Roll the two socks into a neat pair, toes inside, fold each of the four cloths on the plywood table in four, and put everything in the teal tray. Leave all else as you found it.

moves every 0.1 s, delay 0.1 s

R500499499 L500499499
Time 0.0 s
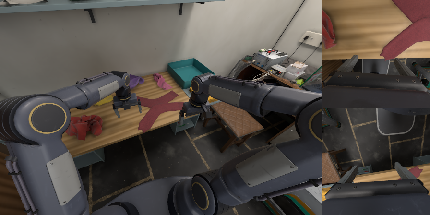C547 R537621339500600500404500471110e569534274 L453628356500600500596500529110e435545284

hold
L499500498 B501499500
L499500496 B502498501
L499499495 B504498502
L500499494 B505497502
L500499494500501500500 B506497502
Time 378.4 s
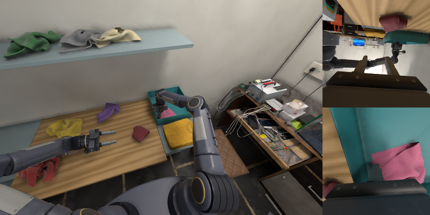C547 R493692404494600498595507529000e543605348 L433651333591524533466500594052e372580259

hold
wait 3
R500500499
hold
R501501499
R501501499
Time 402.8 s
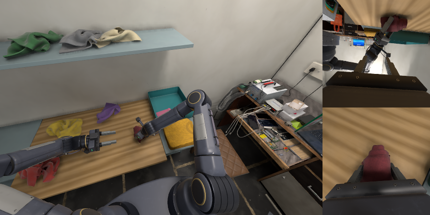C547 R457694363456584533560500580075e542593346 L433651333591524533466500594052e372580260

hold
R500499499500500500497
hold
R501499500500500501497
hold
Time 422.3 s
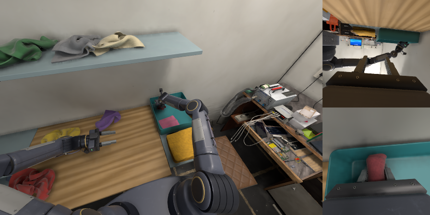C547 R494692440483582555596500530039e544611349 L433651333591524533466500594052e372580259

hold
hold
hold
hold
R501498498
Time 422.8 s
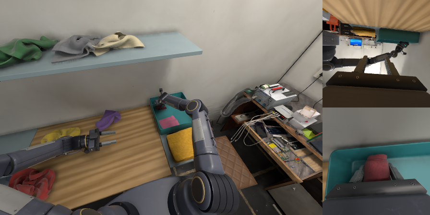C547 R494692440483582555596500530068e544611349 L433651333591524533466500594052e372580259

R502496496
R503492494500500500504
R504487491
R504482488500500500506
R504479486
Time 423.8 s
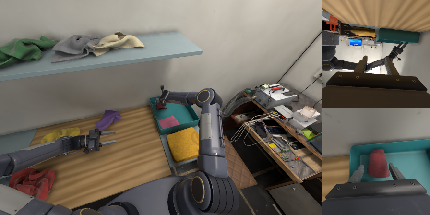C547 R496674427482580557595500530074e552590345 L433651333591524533466500594052e372580259

R498476482
R500491493
hold
hold
hold
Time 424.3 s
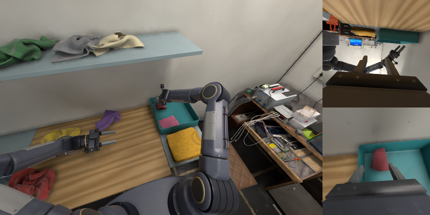C547 R495666421482579559595500530074e554578340 L433651333591524533466500594052e372580259

hold
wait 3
R500495495501497501500 L497500504504502505500
R500491492502494501497 L494500509508504510500
R500489490502492501500 L493500511510506513500
R499490489502491502500 L492501511509505513500
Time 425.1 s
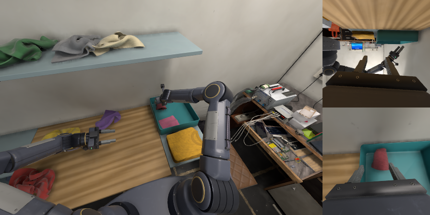C547 R495664419478578559594500535074e556577339 L431651335590530531470490595052e372579261

R500490489502491502500 L492501511509505513500
R500490489502492502496 L493501511510505513497
R500490489502492502500 L493502511510505513500
R499490489502491502500 L492502511510505513500
R500491489502492501500 L492502511509506513500
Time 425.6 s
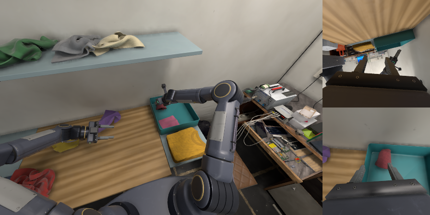C547 R495659413465574557586502551067e564573335 L426652342583547529486466593048e376574264

R500491488502492501497 L493502511509505513500
R499492488502491502500 L493502511509505513500
R500492488502491502500 L493502511510505513500
R500492488502492502500 L493503511510505512500
R499492487502492502496 L493503511509505512500
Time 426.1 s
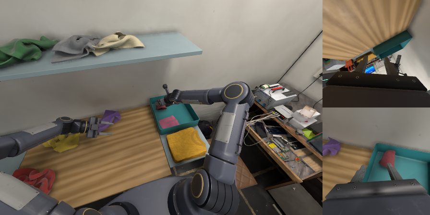C547 R494654408454571554577502564064e572573332 L422654349573561531505450586049e379571267

R499492487502492501500 L493503511509505513500
R500493487502492501500 L493503511510505513500
R500493487502492502500 L493503511510506513500
R500494487502491502497 L493503511509506513497
R500494487502491502500 L493504511509505512500
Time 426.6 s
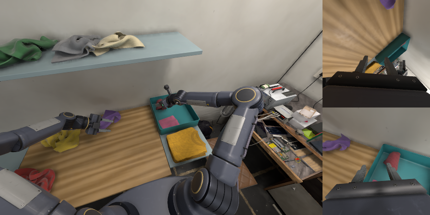C547 R494651401445568549567501574057e582577329 L418656355561571535527440575049e382569270

R500494487502491502500 L493504511510505513500
R499494486503492502500 L492504511510505513500
R499494486503492502497 L493503511509505512500
R499494486502491503500 L493504511506508511500
R500495486501491504500 L493504512504511511500
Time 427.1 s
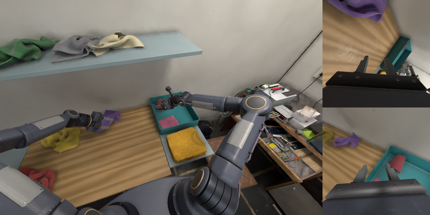C547 R494648395436564543555500583054e590583327 L414658361549577541546437563046e383569271

R500496486500491505500 L494505512502512511500
R500495486501490505497 L493505511502512511500
R500495485501490505500 L494505511502512511500
R500495484501490505500 L493505511502512510500
R499495484501490505500 L493506511502512510500
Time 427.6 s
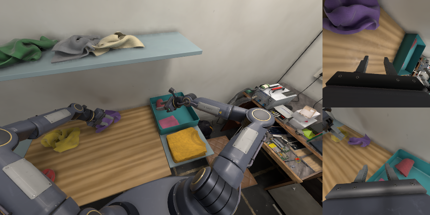C547 R494646388424557531540503592051e600599323 L411661367541584534570447547046e387571279

R500495485501491505497 L493506511502512511500
R500495484501490505500 L494507511502513511500
R500496484501490504500 L493507511502512510497
R500496484501491504500 L493507511502512510497
R499496483501491505500 L493507512502512511497
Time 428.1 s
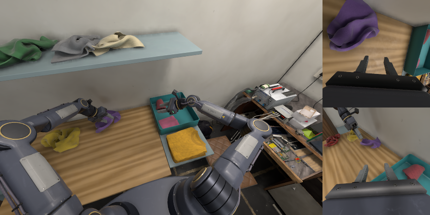C547 R494644380415550518523504597048e604613320 L407665374532590529588460527046e390575287

R500496483501490505500 L494508511501512511500
R500496483501490505496 L494508511502513511500
R500497483501490505500 L493508511502512511500
R500497483501490505495 L493508511502512511500
R500497482501490505500 L494509512502512510500
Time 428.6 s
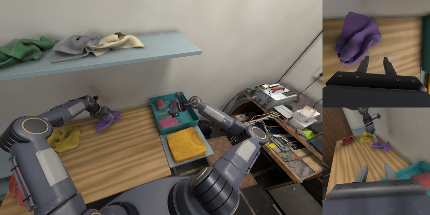C547 R494642371409541502503503600043e606626317 L403670381518595525598481502043e396580295

R500497482501491505500 L494509512502512510500
R500497481501491504500 L493509511502512511500
R500497482501490504497 L494509511502513511500
R500498481501490505500 L494509512502513511500
R500499483501491505500 L494509511502511510500
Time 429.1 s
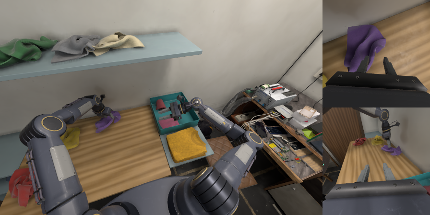C547 R494641363407534488488501599040e605633316 L400675387507597525598498481043e400585300

R500498488500494503500 L496505506502507506500
L498501501
R499499498
L500500499500500500500
L500499499
hold
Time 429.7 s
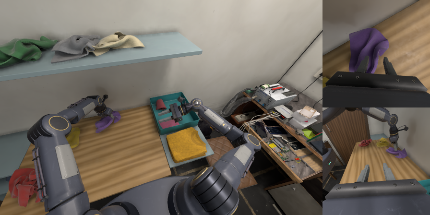C547 R495641359407531482481500598040e604636315 L398677389502597526596506473043e402587303

hold
L500499498
R499499499 L499499498
L499499498
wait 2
L500514503
L501528506500500500497
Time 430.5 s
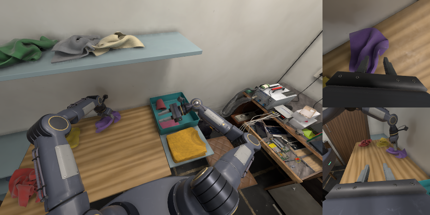C547 R494641359407531482481500598040e604636316 L398677389502597526596505473043e402587303

L501531507
L500525506
L500517504
L500510502
L500504500
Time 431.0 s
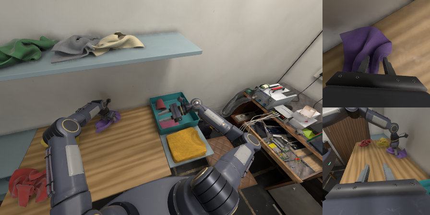C547 R494641359407531482481500598040e604636315 L399691393502597526596505473040e404599307

hold
hold
L499499499500500500460
hold
hold
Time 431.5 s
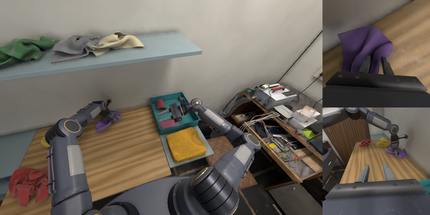C547 R494641359407531482481500598040e604636316 L399691393502597526596505473026e404600307

hold
hold
hold
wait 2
L499482495e494489494
L498465491
